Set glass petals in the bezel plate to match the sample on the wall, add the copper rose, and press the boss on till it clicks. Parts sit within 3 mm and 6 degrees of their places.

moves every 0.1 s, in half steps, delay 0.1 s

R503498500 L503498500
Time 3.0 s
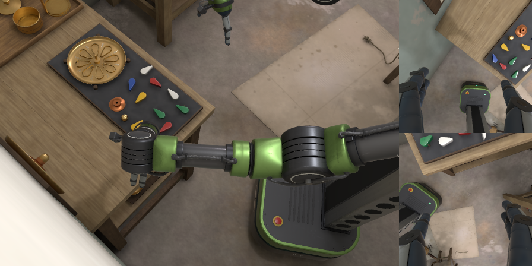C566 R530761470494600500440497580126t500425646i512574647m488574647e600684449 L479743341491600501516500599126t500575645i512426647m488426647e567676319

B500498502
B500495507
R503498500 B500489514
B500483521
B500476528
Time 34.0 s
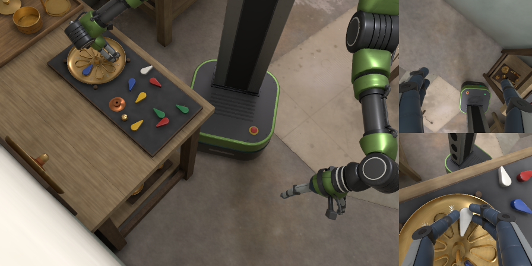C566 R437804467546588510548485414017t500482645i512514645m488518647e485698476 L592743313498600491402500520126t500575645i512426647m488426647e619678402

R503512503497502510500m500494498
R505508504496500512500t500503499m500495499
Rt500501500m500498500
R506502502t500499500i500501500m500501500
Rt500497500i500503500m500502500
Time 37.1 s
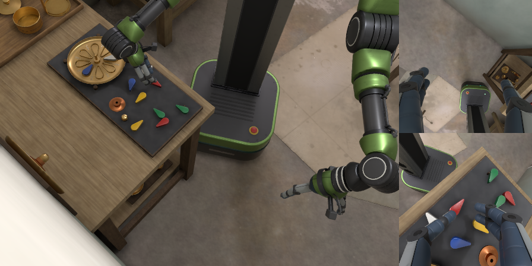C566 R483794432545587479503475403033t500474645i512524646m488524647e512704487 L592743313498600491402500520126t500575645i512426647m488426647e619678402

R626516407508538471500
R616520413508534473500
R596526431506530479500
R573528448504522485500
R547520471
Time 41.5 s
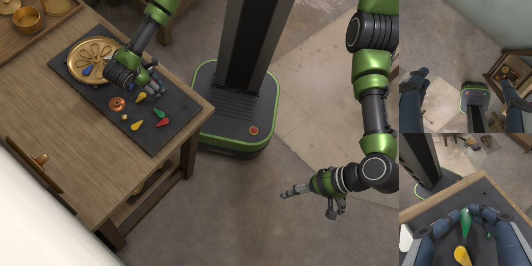C566 R480796432563577511539480410015t500484644i512512645m488519647e499700469 L591743313498600491402500520126t500575645i512426647m488426647e619678402

R388488585501410498500m500489496
R387490583501408498500t500508497i500498499m500488496
R388494585503408500500m500487496
R388496585503408500500
R388500585503410500500
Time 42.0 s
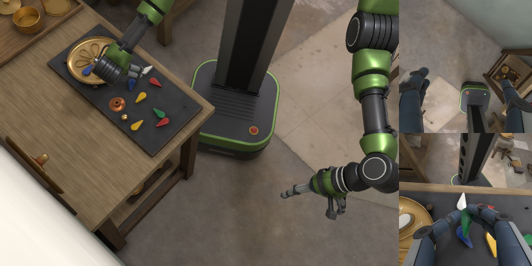C566 R457795449547576545583479449013t500484644i512510644m488519647e497700470 L592743313498600491402500520126t500575645i512426647m488426647e619678402

R390502583503410500500
R391506584503410500500
R391510584502408501500
R394514584502408501500
R399516581502414501500
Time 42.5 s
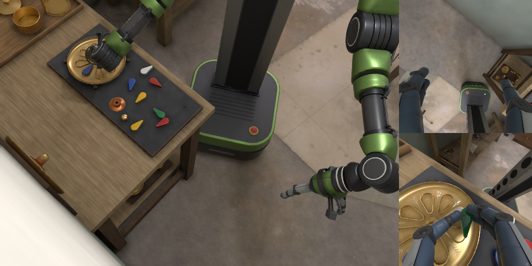C566 R434797466514575565597478505013t500484644i512510644m488519647e501703478 L592743313498600491402500520126t500575645i512426647m488426647e619678402

R408520573502420501500
R426522561502436501500
R445524546500450503500
R467516528500468503500
R486510514
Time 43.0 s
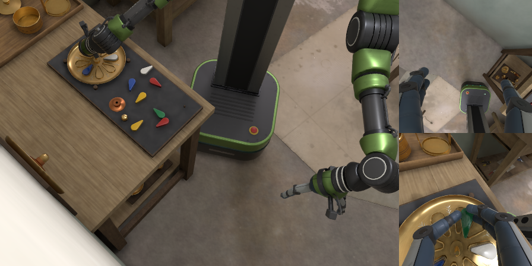C566 R418801477486574566587478544013t500484644i512510644m488519647e505704484 L592743313498600491402500520126t500575645i512426647m488426647e619678402

Rt500506498i500501501m500488496
Rt500502500i500503502m500491497
Rt500501500i500504502
Rt500502500m500492497
Rm500493498
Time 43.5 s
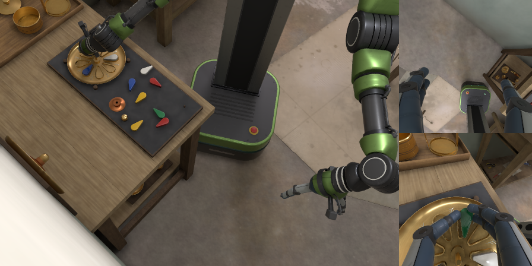C566 R418801477483574565586478546016t500482645i512513645m488518647e505704484 L592743313498600491402500520126t500575645i512426647m488426647e619678402

Rt500504499
hold
R502498504
hold
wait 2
R502506501497506500500
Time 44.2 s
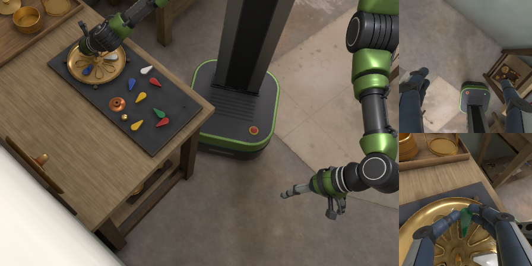C566 R417801478483574565586478546016t500482645i512513646m488518647e505704484 L592743313498600491402500520126t500575645i512426647m488426647e619678402

R501514498497508500500
R501518498496508499500
R503516500494506501500
R503512503491502498500
R505510504488502498500t500503499m500496499
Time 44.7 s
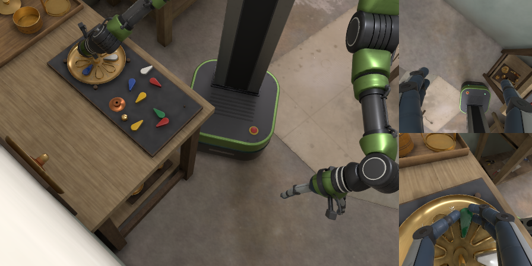C566 R417805477486576564588480543016t500482645i512513646m488518647e502703483 L592743313498600491402500520126t500575645i512426647m488426647e619678402

Rt500501500m500498500
Rt500499500i500501500m500501500
Rt500497500i500503500m500502500
R503500503t500496500i500504500m500503500
Rt500495500i500505500m500504500
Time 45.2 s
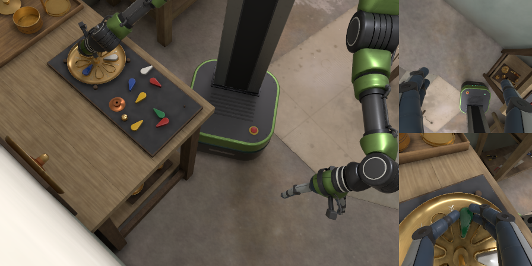C566 R417806477487578561588481544021t500480645i512516646m488520647e502703483 L592743313498600491402500520126t500575645i512426647m488426647e619678402

Rt500495500i500506501m500504500
Rt500495500i500505501
Rt500495501i500504501m500501500
hold
Rt500496501m500499499
Ri500501500
